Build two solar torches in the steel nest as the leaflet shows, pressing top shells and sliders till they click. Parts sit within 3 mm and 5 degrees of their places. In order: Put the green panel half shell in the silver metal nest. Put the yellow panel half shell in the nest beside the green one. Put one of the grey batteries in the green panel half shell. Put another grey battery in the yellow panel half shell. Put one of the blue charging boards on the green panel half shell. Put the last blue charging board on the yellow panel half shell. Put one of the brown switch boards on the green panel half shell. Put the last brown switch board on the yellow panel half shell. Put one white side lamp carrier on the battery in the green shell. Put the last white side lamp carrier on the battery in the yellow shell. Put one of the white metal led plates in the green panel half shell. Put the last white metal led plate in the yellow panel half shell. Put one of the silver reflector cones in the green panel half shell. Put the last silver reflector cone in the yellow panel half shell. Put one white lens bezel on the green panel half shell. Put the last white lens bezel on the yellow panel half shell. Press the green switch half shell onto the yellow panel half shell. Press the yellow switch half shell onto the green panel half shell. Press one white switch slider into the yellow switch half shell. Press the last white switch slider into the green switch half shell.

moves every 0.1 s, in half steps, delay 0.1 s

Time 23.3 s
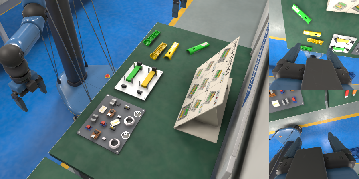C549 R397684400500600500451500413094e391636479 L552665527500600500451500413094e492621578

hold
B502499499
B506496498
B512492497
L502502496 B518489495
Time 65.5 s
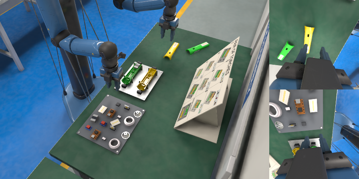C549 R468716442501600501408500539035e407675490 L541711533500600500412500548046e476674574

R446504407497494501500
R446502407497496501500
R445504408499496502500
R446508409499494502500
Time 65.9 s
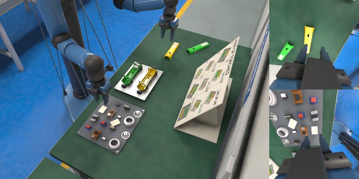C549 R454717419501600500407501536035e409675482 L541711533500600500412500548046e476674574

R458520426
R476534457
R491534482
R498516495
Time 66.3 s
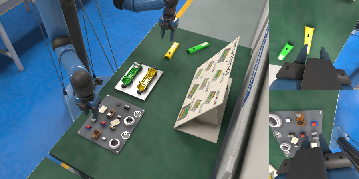C549 R446722406500600501406500533035e410674477 L541711533500600500412500548046e476674574

hold
hold
hold
R503516508
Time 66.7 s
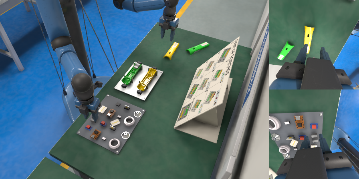C549 R446724406500600500406500533035e410674477 L541711533500600500412500548046e476674574

R506530516
R505532513
R502524505
R502514501
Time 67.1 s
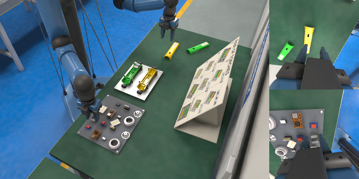C549 R447729408500600500406500533035e410674478 L541711533500600500412500548046e476674574

R500504500
hold
hold
R500500500500500500481
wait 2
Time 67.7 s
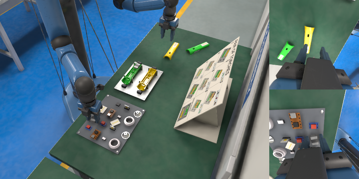C549 R447731408500600500406500533035e410674479 L541711533500600500412500548046e476674574

hold
hold
hold
R500494500
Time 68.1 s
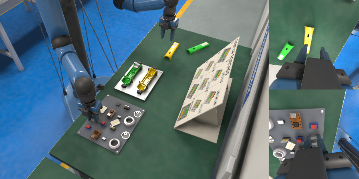C549 R447731408500600500406500533023e410674479 L541711533500600500412500548046e476674574

R500472500
R502448501500500500492
R507436508
R517436520500502500500
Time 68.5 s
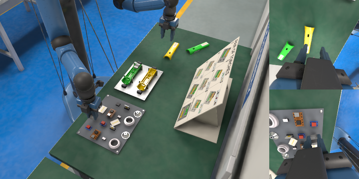C549 R448721409500600500406500533022e410674478 L541711533500600500412500548046e476674574

R541454540500504500500
R561478561502504501500
R573494574502504501500
R578500576501504498500
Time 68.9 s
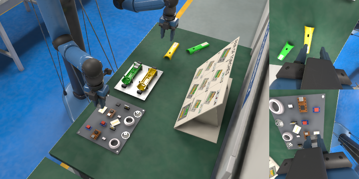C549 R460715421499600500407499536022e412674481 L541711533500600500412500548046e476674574

R578504576501506498500
R578504578501506498500
R578504578501506498500
R578504576
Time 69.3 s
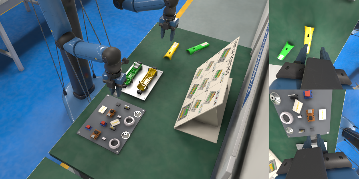C549 R475715436500600500408500540022e414674484 L541711533500600500412500548046e476674574

R580504577501504498500
R580502577501506498500
R579504579501506498500
R578504576501506498500
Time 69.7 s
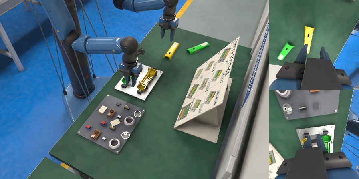C549 R495716455500600499410500544022e422673485 L541711533500600500412500548046e476674574

R577504575
R574502572500504500500
R560502559500504500500
R542502541503504499500
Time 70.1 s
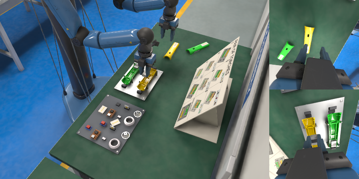C549 R509717469500600499411500546022e431671486 L541711533500600500412500548046e476674574

R521500521
R506498505
hold
hold
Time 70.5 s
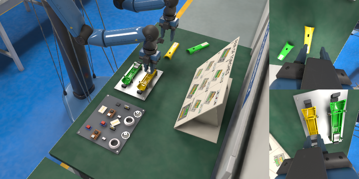C549 R513717473500600500412500548022e436669487 L541711533500600500412500548046e476674574

R507506512
R515512525
R513512524
R509510518
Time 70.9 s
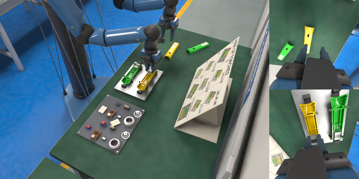C549 R515719476500600500412500548022e437669488 L541711533500600500412500548046e476674574

R504510511
R501510503
R500514500
R502514501
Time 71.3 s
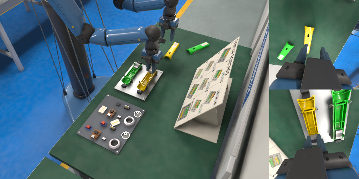C549 R516721478500600500412500548022e437668489 L541711533500600500412500548046e476674574

hold
R500500500
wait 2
R500504500
R500508500
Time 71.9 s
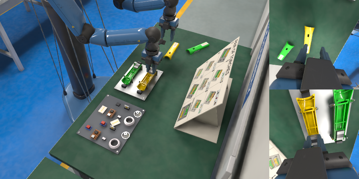C549 R516723478500600500412500548022e437668489 L541711533500600500412500548046e476674574

R500506500
hold
hold
hold
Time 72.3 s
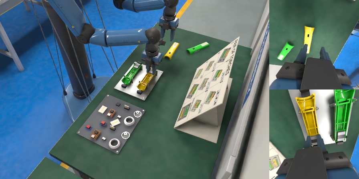C549 R516724478500600500412500548022e437668489 L541711533500600500412500548046e476674574

R500500500498500499510
hold
hold
hold
R496484498
